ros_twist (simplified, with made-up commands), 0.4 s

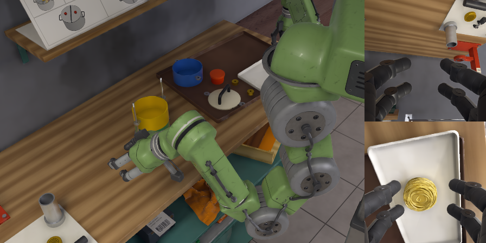R 393 -564 86, 0 1 -100, -89 45 0, 59, tips 18 -38 146, 18 38 146, -18 37 146, -18 -37 147. L 420 320 277, 75 1 -66, -2 100 0, 35, tips 18 26 147, 18 -26 146, -18 -26 146, -18 26 146. Base. Camera -103 784 997, 45 -59 -67, -83 -56 -6

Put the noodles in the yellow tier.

right_twist: {linear: {x: 0.036, y: 0.032, z: -0.001}, angular: {x: -0.01, y: 0.00, z: 0.26}}
right_gripper: {position: 0.059}
right_thumb: {thumb_x: 0.000, thumb_y: 0.000, thumb_z: 0.000}
right_index: {index_x: 0.000, index_y: 0.000, index_z: 0.000}
right_middle: {middle_x: 0.000, middle_y: 0.000, middle_z: 0.000}
right_ring: {ring_x: 0.000, ring_y: 0.000, ring_z: 0.000}
left_twist: {linear: {x: 0.000, y: 0.001, z: 0.000}, angular: {x: 0.00, y: 0.00, z: 0.00}}
left_gripper: {position: 0.036}
left_thumb: {thumb_x: 0.000, thumb_y: 0.000, thumb_z: 0.000}
left_index: {index_x: 0.000, index_y: 0.000, index_z: 0.000}
left_middle: {middle_x: 0.000, middle_y: 0.000, middle_z: 0.000}
left_ring: {ring_x: 0.000, ring_y: 0.000, ring_z: 0.000}
cmd_vel: {linear: {x: 0.000, y: 0.000}, angular: {z: 0.000}}
